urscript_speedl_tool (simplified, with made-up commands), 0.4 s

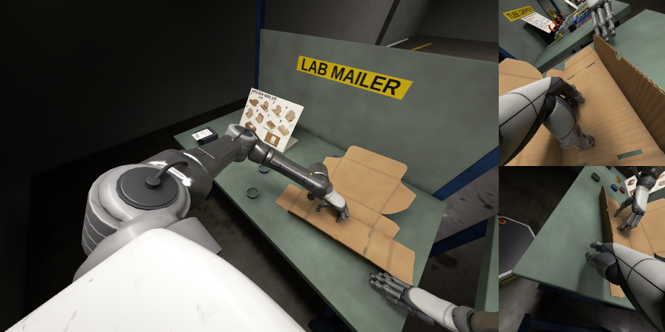R 477 681 24, 11 97 -21, -45 24 86, 39, tips 30 105 101, 29 155 105, 5 166 110, -19 156 105. L 359 699 372, 1 100 1, -88 0 48, 72, tips 12 -8 134, 25 -94 135, 5 -97 135, -12 -97 131. Base. Camera 1567, 0 71 70, 100 0 0

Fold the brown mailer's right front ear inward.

right: speedl(in_tool([-0.175, 0.092, -0.061, 0.00, -0.15, -0.58]), a=5)
right: rq_move(158)
right: set_thumb([0.000, 0.000, 0.000])
right: set_index([0.000, 0.000, 0.000])
right: set_middle([0.000, 0.000, 0.000])
right: set_ring([0.000, 0.000, 0.000])
left: speedl(in_tool([0.000, 0.000, 0.000, 0.00, 0.00, 0.00]), a=5)
left: rq_move(80)
left: set_thumb([0.000, 0.000, 0.000])
left: set_index([0.000, 0.000, 0.000])
left: set_middle([0.000, 0.000, 0.000])
left: set_ring([0.000, 0.000, 0.000])
set_base([0.000, 0.000, 0.000])
